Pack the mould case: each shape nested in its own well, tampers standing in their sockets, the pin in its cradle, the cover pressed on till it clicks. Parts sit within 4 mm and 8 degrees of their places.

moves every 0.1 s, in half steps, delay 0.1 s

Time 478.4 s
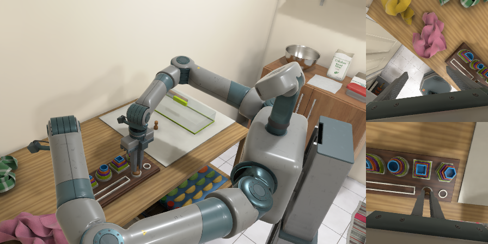C535 R479744506500600500569500572017e518665580 L440704423501600500488500599128e478652349

hold
R501502501500500500510
hold
R503500500
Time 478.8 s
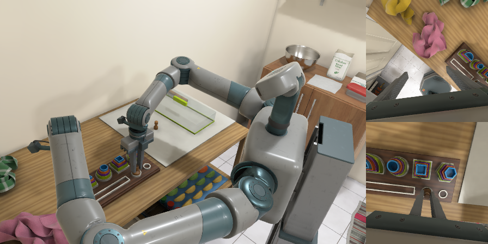C535 R479745506500600500569500572027e518665580 L440704423501600500488500599128e478652349

hold
hold
hold
hold
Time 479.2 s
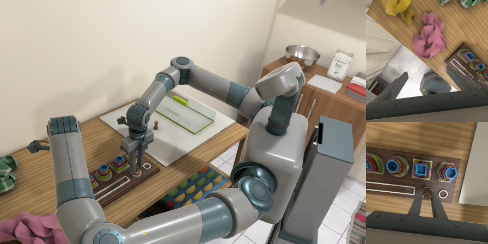C535 R479745506500600500569500572027e518665580 L440704423501600500488500599128e478652349

R501472501
R503448503
R504432513
R509438530500500500508
R514454561
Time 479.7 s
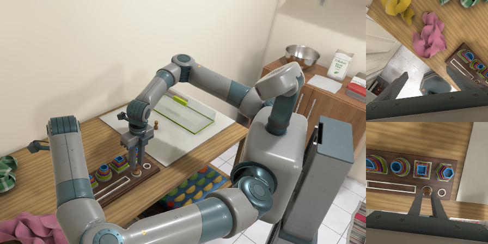C535 R479739507500600500569500572027e519662581 L440704423501600500488500599128e478652349

R517470591e555484569
R521484615e569490581
R525492628
R526500632500500500500
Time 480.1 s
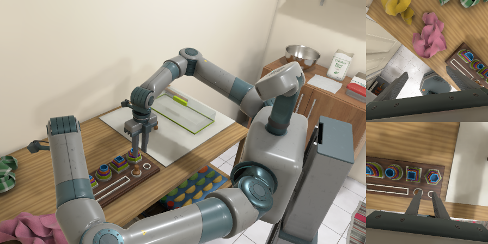C535 R481732520500600500569500572035e527658591 L440704423501600500488500599128e478652349

R526504632
R525508634
R526510635
R526512635e585516560
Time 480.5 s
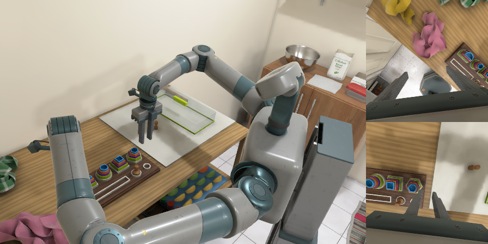C535 R485733542500600500569500572035e542660605 L440704423501600500488500599128e478652349

R526512635e585514555
R525512634e585510549
R526512632e578514542
R523512629e573516536
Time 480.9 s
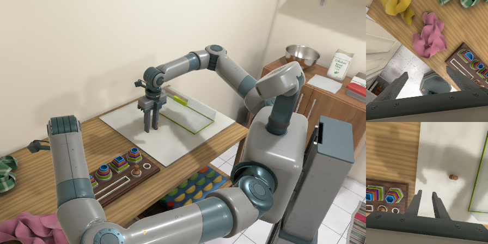C535 R489735565500600499569500572035e558662616 L440704423501600500488500599128e478652349

R522512622e563514529
R520512602e550512521
R516510578e535508514
R511504547
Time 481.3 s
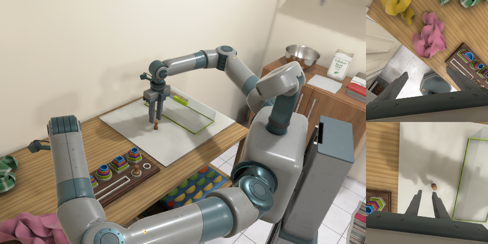C535 R493738586500600499569500572035e570665622 L440704423501600500488500599128e478652349

hold
R503498506
hold
hold
hold
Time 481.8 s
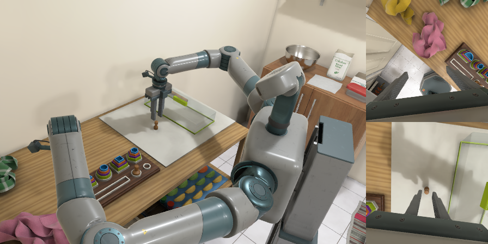C535 R494739592500600500569500572035e573665623 L440704423501600500488500599128e478652349

hold
hold
R502498496
hold
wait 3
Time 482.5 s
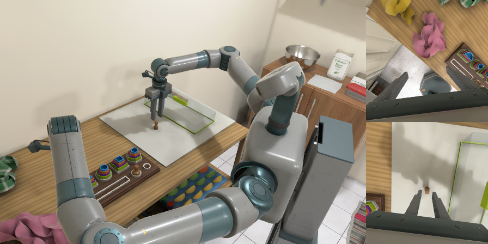C535 R494738592500600500569500572035e573665623 L440704423501600500488500599128e478652349

R503512500
R503526500
R503538500
R503542500
R503536500
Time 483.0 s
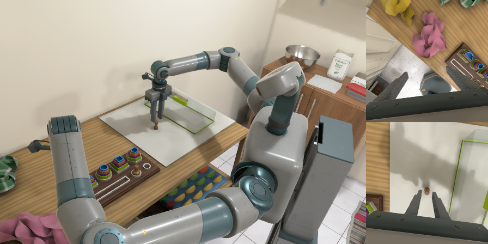C535 R494742592500600500569500572035e573667623 L440704423501600500488500599128e478652349

R503530500
R501520499
R501512499
hold
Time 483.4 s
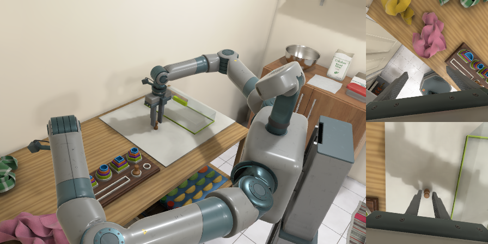C535 R494748592500600500569500572035e573670623 L440704423501600500488500599128e478652349

hold
hold
R503498500500500500466
hold
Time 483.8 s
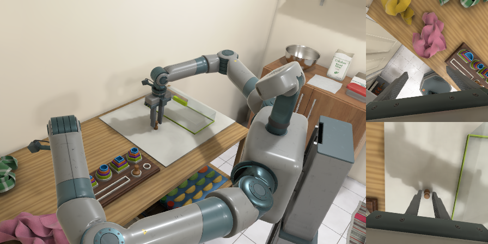C535 R494749592500600500569500572035e573670623 L440704423501600500488500599128e478652349

hold
hold
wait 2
R502478496
R499458487
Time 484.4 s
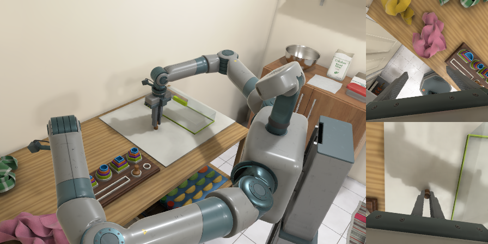C535 R494749592500600500569500572017e573670623 L440704423501600500488500599128e478652349

R498446463
R497450436e468472486
R497460407
R495468387
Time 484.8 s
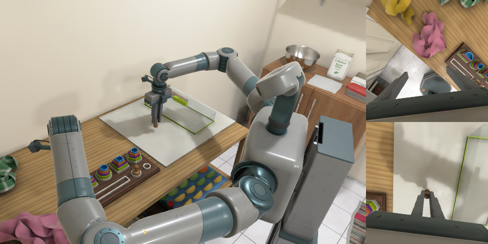C535 R494741585500600500569500572017e571667622 L440704424501600500488500599128e478652349

R495474375
R495480373
R495484373e421484457
R494488371
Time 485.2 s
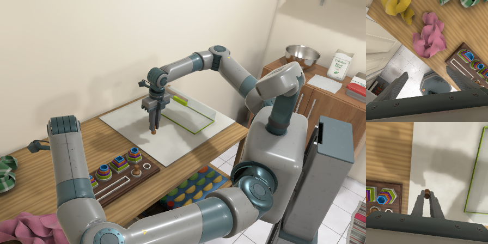C535 R492737564500600501569500572017e561664617 L440704423501600500488500599128e478652349

R495490370
R495492370
R494496371
R495500373e414494430
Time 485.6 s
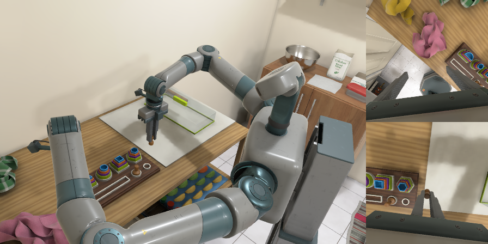C535 R491735542500600501569499572017e546661609 L440704423501600500488500599128e478652349

R496504380e421498431
R497510392e428498430
R498520419
R499528446
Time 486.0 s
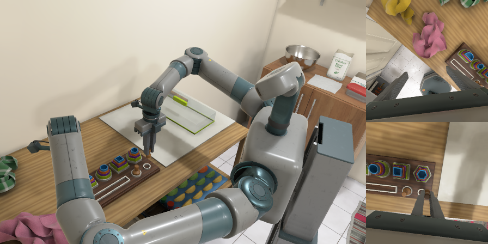C535 R489737522500600501569499572017e532660597 L440704423501600500488500599128e478652349

R501522472
hold
hold
hold
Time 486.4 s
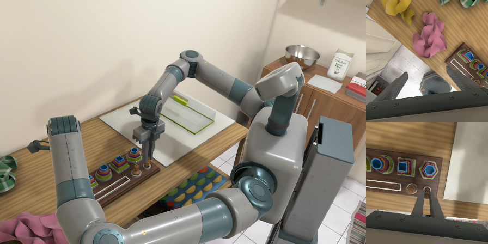C535 R489740517500600500569500572017e527662592 L440704423501600500488500599128e478652349

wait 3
R503500503
R503500506
hold
R503498503
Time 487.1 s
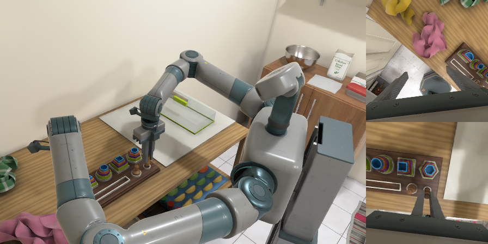C535 R489740517500600500569500572017e527662592 L440704423501600500488500599128e478652349

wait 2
R503500500
R503504500
R504508502
R504510502
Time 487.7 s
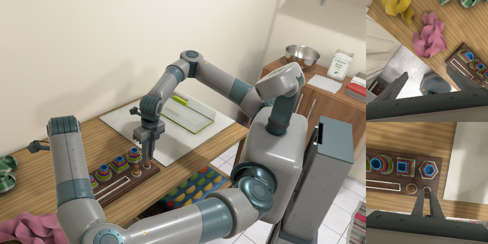C535 R489741517500600500569500572017e528662592 L440704423501600500488500599128e478652349

R501512501
R501512501
R501512501
R501512501
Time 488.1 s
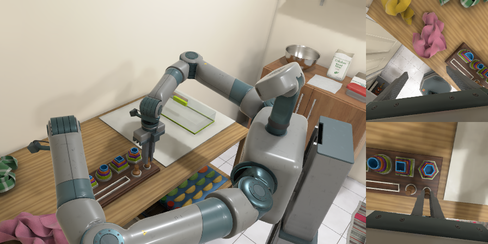C535 R489743517500600500569500572017e527664592 L440704423501600500488500599128e478652349

R503510500
R503508500
hold
hold
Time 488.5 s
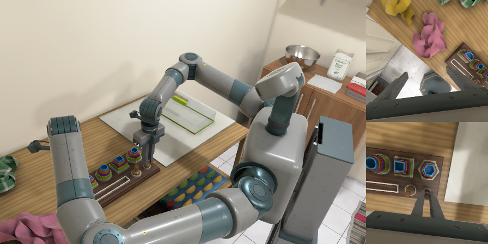C535 R489745517500600500569500572017e527665592 L440704423501600500488500599128e478652349

hold
R504500502500500500510
hold
hold
